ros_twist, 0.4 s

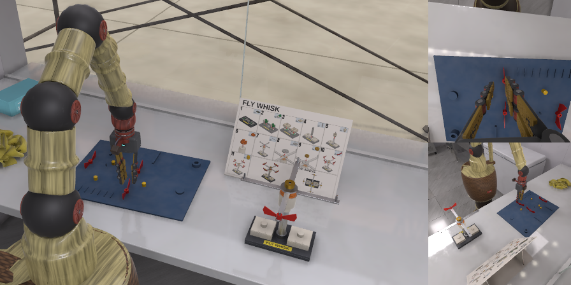R 531 123 89, 0 -1 -100, -19 98 -1, 28. Base. Camera -560 -587 1094, 78 29 -55, 37 -93 4

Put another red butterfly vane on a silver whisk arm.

twist: {linear: {x: 0.008, y: 0.032, z: -0.036}, angular: {x: 0.00, y: 0.02, z: 0.09}}
gripper: {position: 0.028}
cmd_vel: {linear: {x: 0.000, y: 0.000}, angular: {z: 0.000}}
